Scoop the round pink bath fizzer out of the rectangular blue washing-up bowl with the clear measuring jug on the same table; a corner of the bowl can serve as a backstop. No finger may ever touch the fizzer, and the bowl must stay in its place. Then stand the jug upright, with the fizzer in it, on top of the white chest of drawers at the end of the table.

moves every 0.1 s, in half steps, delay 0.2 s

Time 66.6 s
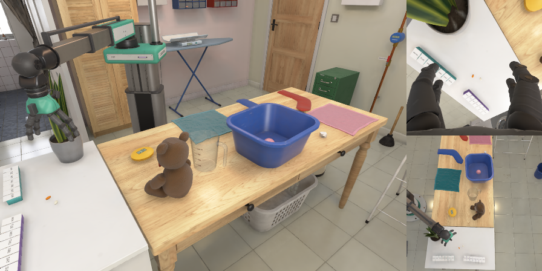C531 R366607434500600500600500492126t518426647i518574647m482574647r482426647e367546459

hold
R512500500496500503500
R533500500489500506500
R560498503482500512500
R582494504474502515500
R597488508469500516500
R602482511466498515500
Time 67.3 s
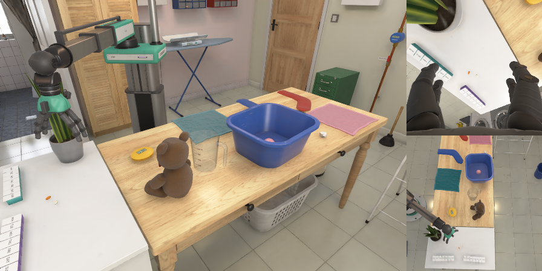C531 R375607434493599490599506491126t518426647i518574647m482574647r482426647e376546464

R602478513465496511500
R605472516463494509500
R606468520462494505500
R605466525464492503500
R603464527466490503500
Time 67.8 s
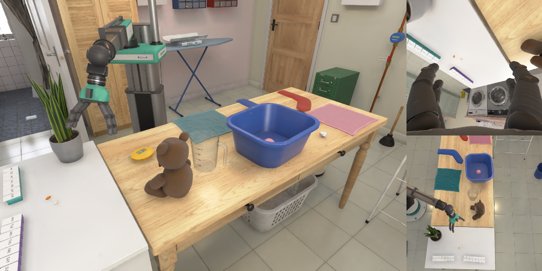C531 R404600436483589458599514491126t518426647i518574647m482574647r482426647e407546484

R602462531467488500500
R601460535469488498500
R597458540469486496500
R596458543471484496500
R593458547472484493500
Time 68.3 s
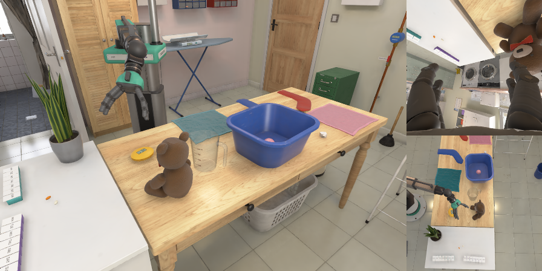C531 R433589444488571431599513496126t518426647i518574647m482574647r482426647e430546508

R591458550474484493500
R588458552476482492500
R586460557476482492500
R583460561478482490500
R584460563480480490500
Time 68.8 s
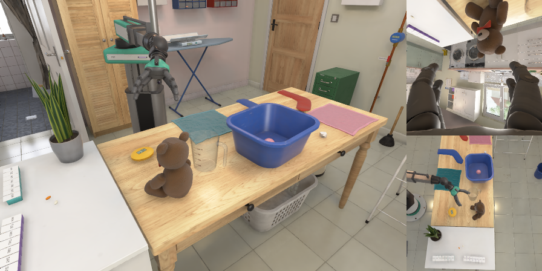C531 R459577457504552415599507509126t518426647i518574647m482574647r482426647e444546530

R580460566480478490500
R576462569482478489500
R575462573482478491500
R564468565486482492500
R546476550490486492500
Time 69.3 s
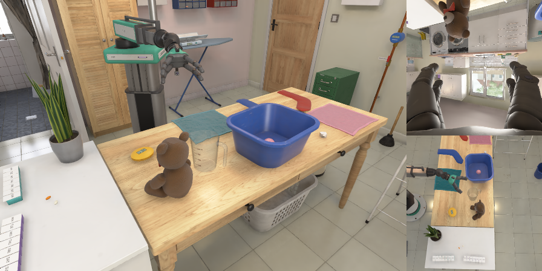C531 R482566476525534409596502527126t518426647i518574647m482574647r482426647e452546550

R528486529493490495500
R511494512
hold
hold
hold
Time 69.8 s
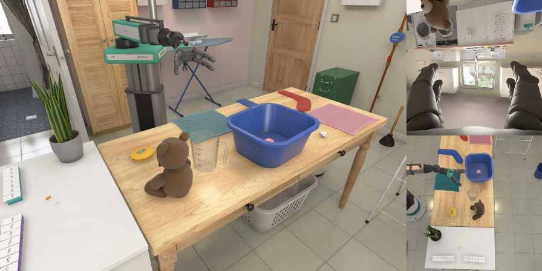C531 R491562486535526410593500536126t518426647i518574647m482574647r482426647e455546561

hold
R500502500
R500508500e500508500
R500516500e500516500
R500524500e500524498
R500530500e500530498
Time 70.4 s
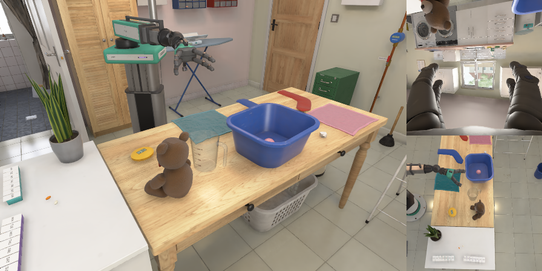C531 R491562485535526410593500536126t518426647i518574647m482574647r482426647e455546561

R500538500e500536498
R500544498e500542498
R500550500e502544498
R500556500e502544498
R500554500e502542498
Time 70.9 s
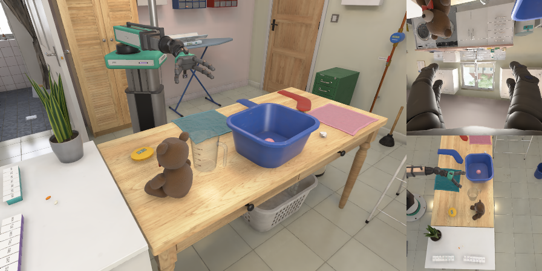C531 R491571485535526410593500536126t518426647i518574647m482574647r482426647e455555561

R500552500e500542498
R500550500e500542498
R500548500e500542500
R500548500e500542500
R500548500e500542500
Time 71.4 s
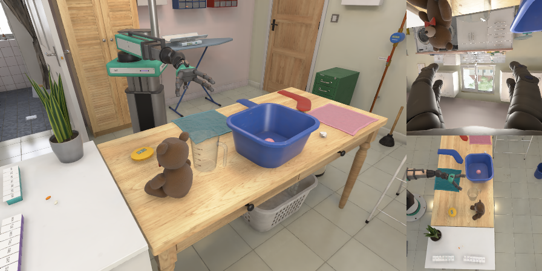C531 R491585485535528410593500536126t518426647i518574647m482574647r482426647e455568560

R500548500e500542500
R500548500e500542500
R500550500e500542500
R500550500e500542498
R500550500e500542498
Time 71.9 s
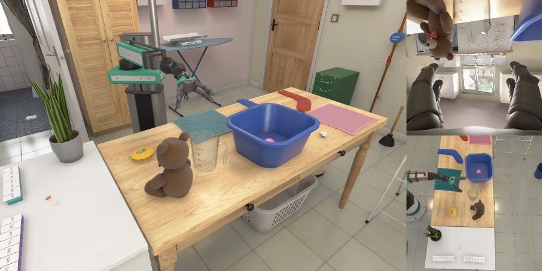C531 R491597485535527410593500536126t518426647i518574647m482574647r482426647e455580560

R500550500e500542500
R500550500e500542500
R500550500e500542500
R500548500e500542500
R500548500e500542500
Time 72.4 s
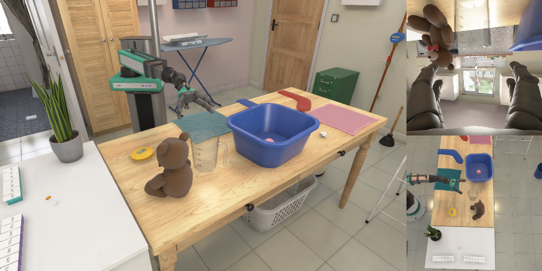C531 R491610485535528410593500536126t518426647i518574647m482574647r482426647e455593560

R500550500e500542500
R500548500e500542500
R500548500e500542500
R500548500e500542500
R500550500e500542500
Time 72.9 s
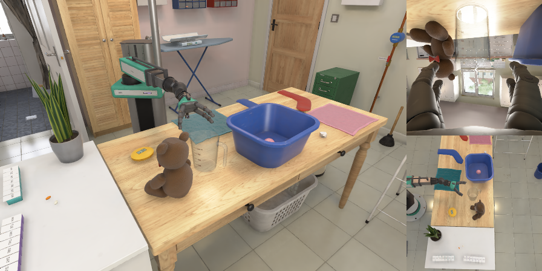C531 R491622485535527410593500536126t518426647i518574647m482574647r482426647e455605560

R500548500e500542500
R500548500e500542500
R500548500e500542500
R500544500e500542500
R500538500e498542500
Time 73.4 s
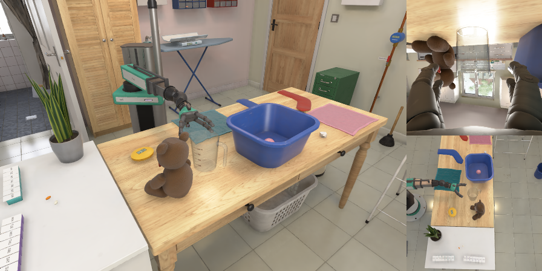C531 R491635485535527410593500536126t518426647i518574647m482574647r482426647e455618560

R500530500e498534500
R500520500e500522500
R500510500e500510500
hold
hold
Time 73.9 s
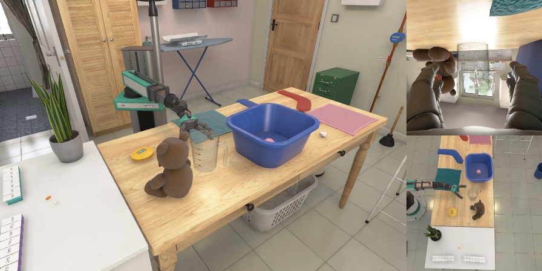C531 R491644485535526410593500536126t518426647i518574647m482574647r482426647e455628561

R502500498
R504500489
R508500476
R513500461
R517500450
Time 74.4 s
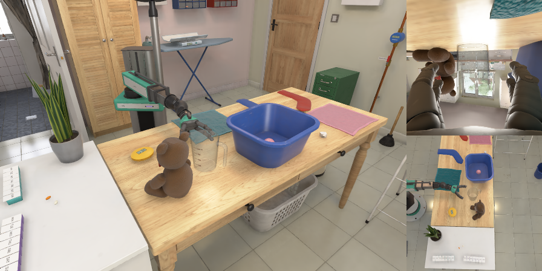C531 R492644484535526410593500536126t518426647i518574647m482574647r482426647e455629560

R518502446
R518500446
R518500446
R518500448
R516500458500502500500
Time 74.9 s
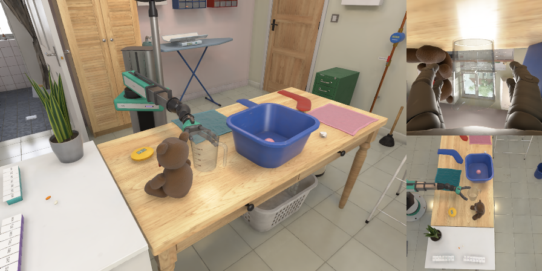C531 R496644471535526410593500536126t518426647i518574647m482574647r482426647e460629547

R511500471
R506500487
R501500496
hold
hold
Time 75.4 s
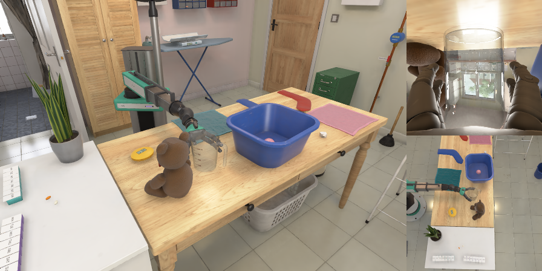C531 R499645461534526410594500535126t518426647i518574647m482574647r482426647e464629537

Rt500505500i500495500m500495500r500505500
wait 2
Rt500503500i500496500m500496500r500504500
Rt500503500i500496500m500496500r500504500
Rt500503500i500496500m500496500r500504500
Rt500503500i500496500m500496500r500504500
Rt500503500i500496500m500496500r500504500
Rt500503500i500496500m500496500r500504500
Rt500503500i500496500m500501500r500499500
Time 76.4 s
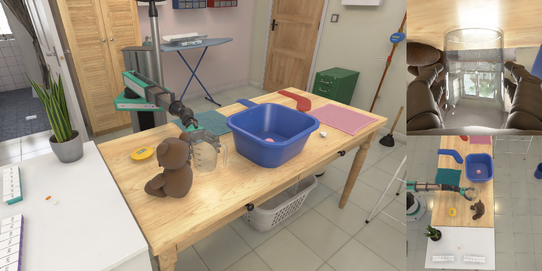C531 R499645461534526410594500535113t518435647i518564647m482564647r482436647e464629537

Rt500503500i500496500
Rt500503500i500496500r500499500
Rt500501500i500501500
Rt500510501i500485501m500483502r500516502
Rt500521501i500468500m500466501r500533501
Rt500530500i500455496m500455498r500545498
hold
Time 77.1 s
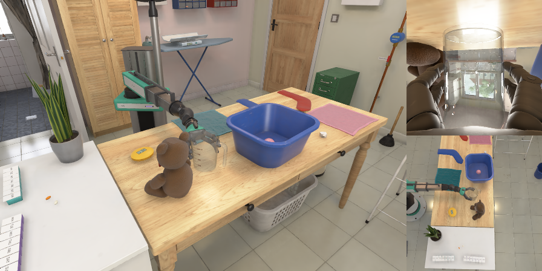C531 R499645461534526410594500535103t518440647i518559647m482562647r482438647e464629537

hold
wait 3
R500494500e498494500
R500484500e498484500
R500470500e498472500
R500460500e498462500
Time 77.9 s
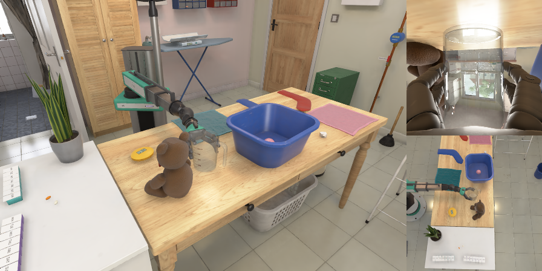C531 R499644461534526410594500535100t518441647i518557647m482560647r482439647e464628537

R500452502e498458502
R500444502e498456502
R500444500e498456502
R500448500e498458500
R500448500e498458500
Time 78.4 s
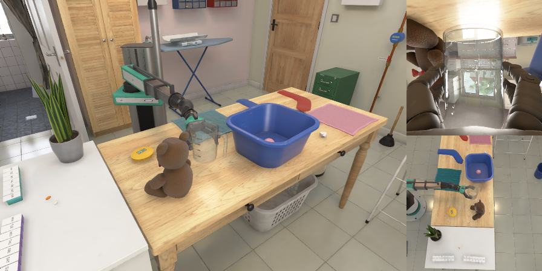C531 R499632461534525409594500535100t518441647i518557647m482560647r482439647e464618537

R500450500e498458500
R500452500e498458500
R500450500e498458500
R500452500e498458500
R500450500e498458500
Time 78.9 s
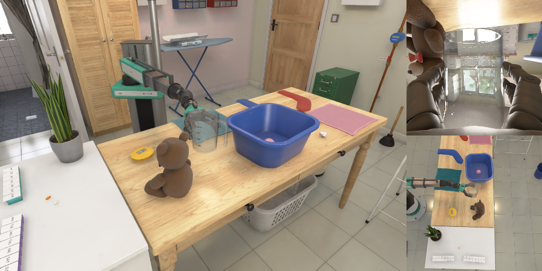C531 R500619461534524409594500535100t518441647i518557647m482560647r482439647e464605537

R500452500e498458500
R500450500e498458500
R500450500e498458500
R500450502e498458500
R500454502e498458500
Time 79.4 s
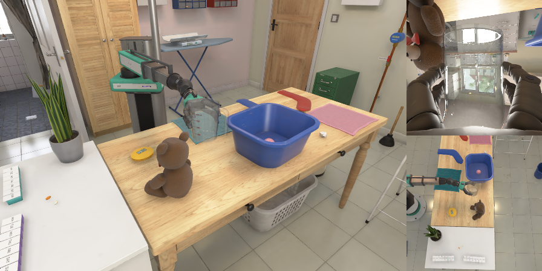C531 R500606461534524409594500535100t518441647i518557647m482560647r482439647e464593537

R500460500e500458498
R500470500e500462498
R500482500e498480498
hold
hold
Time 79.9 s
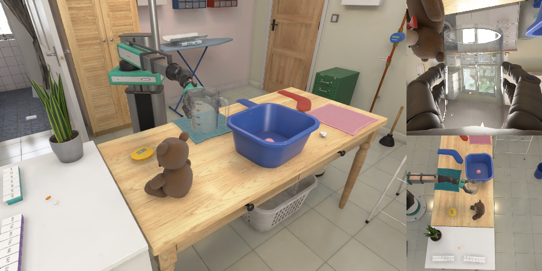C531 R500596461534526410594500535100t518441647i518557647m482560647r482439647e464581537

R512500508504498487500
R527498515511496473500
R543496522516494458500
R552494525523494449500
R554492526526496444500
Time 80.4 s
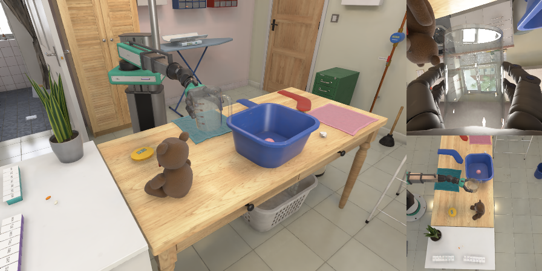C531 R504596463540526412592485537100t518441647i518557647m482560647r482439647e465580538

R552490525526496444500
R551490523528496446500
R551490521531498447500
R550492519533500449500
R548494515535500450500
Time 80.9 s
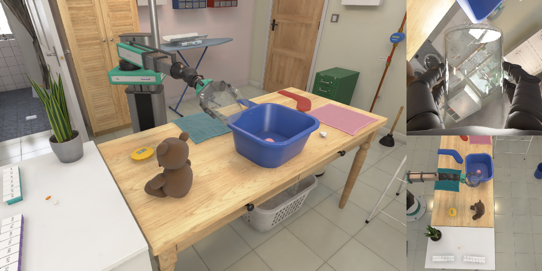C531 R519594470555522420568433529100t518441647i518557647m482560647r482439647e469580539

R549498513538500452500
R556502514540500454500
R560508513543498457500
R561512511545496461500
R567516511550496462500
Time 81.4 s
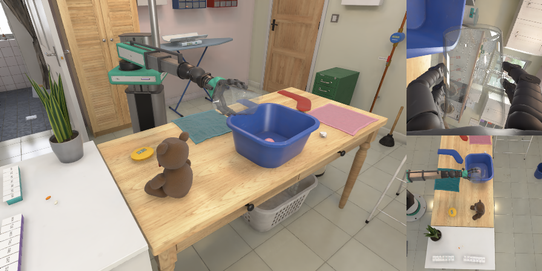C531 R534593474565521427528404497100t518441647i518557647m482560647r482439647e477580539

R574520516553494467500
R581526519554492473500
R586530522555488479500
R591534527556484485500
R594536533557482491500
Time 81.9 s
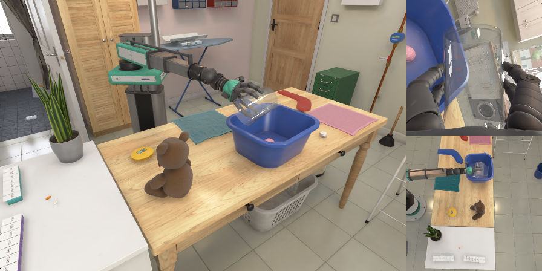C531 R555600479577531444500413451100t518441647i518557647m482560647r482439647e490580533

R593540539556478497500
R588540544556474503500
R578540546553472512500
R566538546550470517500
R546530540538474517500
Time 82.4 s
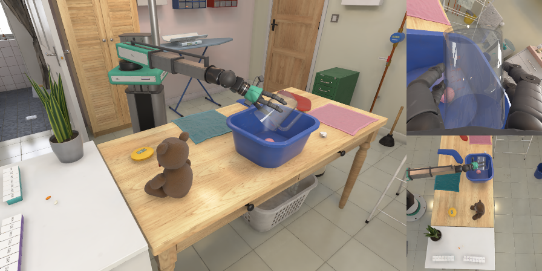C531 R580611491585549483511451413100t518441647i518557647m482560647r482439647e509580521

R528522527525480513500
R511512514514490508500
R503504504
hold
hold
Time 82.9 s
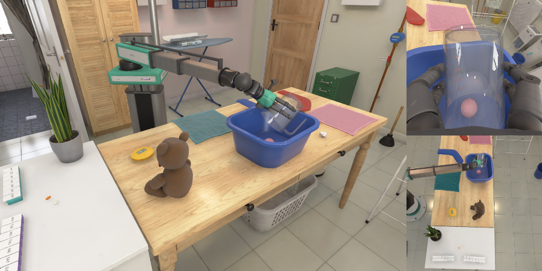C531 R590617499579560512530478407100t518441647i518557647m482560647r482439647e524580510

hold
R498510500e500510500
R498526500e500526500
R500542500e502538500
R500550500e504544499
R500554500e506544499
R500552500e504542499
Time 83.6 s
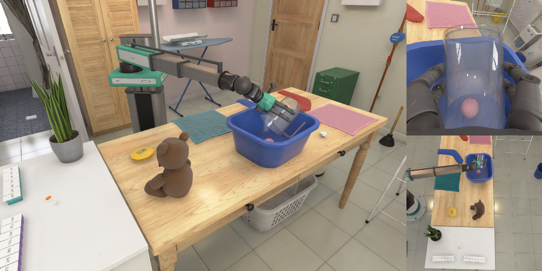C531 R590622499579560512531478407100t518441647i518557647m482560647r482439647e524585510

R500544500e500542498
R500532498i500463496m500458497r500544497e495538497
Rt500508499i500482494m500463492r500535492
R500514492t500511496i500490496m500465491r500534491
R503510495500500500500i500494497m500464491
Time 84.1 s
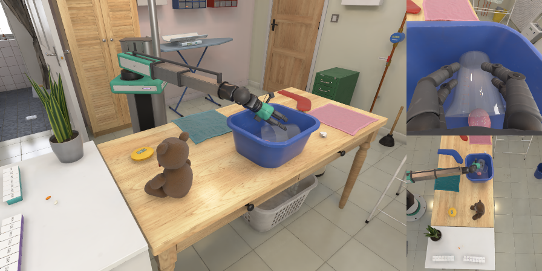C531 R590633500580559512530478407033t518468647i518518644m482543648r482458648e524597510

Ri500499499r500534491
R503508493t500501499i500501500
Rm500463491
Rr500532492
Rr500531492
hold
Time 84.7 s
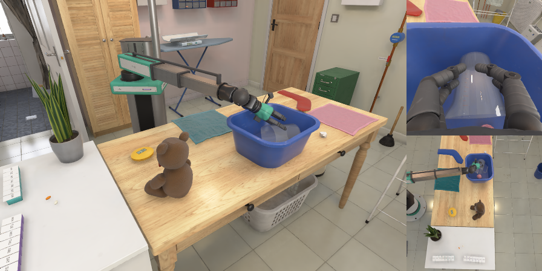C531 R590633501581557513530478407015t518479643i518509640m482544647r482461647e523598511

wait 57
R502510498492500502500
R500510502486498501500t500492504i500510505m500473497r500521498
R499508504478498500500t500471507i500535510m500499503r500495504
R497506507473498497500t500456504i500551507m500522501r500472501
R495502507469498498500t500462500i500549501m500529499r500469499
R496494513471496496500i500532496m500529495r500470495
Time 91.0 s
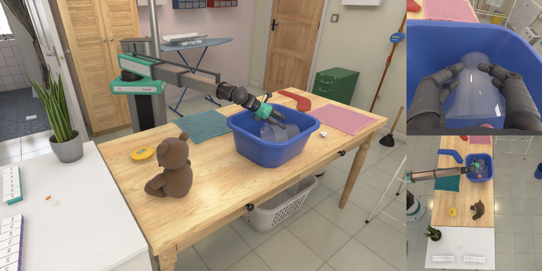C531 R589633502581558508530470409036t518468648i518520646m482543648r482460648e522598515

R493490516477498496500t500490498i500516497m500512497r500487497
R496496509483500497500m500502499r500497499
R499496504r500502501
R500498502t500499499
R500500500t500501499r500502500
